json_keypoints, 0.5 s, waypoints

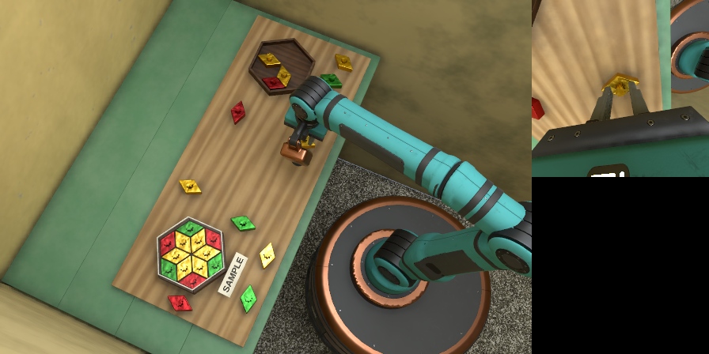R 466 -105 50, -1 0 -100, -100 -1 1, 30. Camera 300 489 1403, 14 -31 -94, -89 -46 2
{"arm": {"points": [466.4, -104.8, 169.9, 490.5, -104.6, 49.7, 441.0, -105.3, 50.0]}}

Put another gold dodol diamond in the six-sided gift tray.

{"arm": {"points": [466.4, -105.3, 167.2, 481.1, -105.3, 47.1, 450.6, -105.6, 47.2]}}
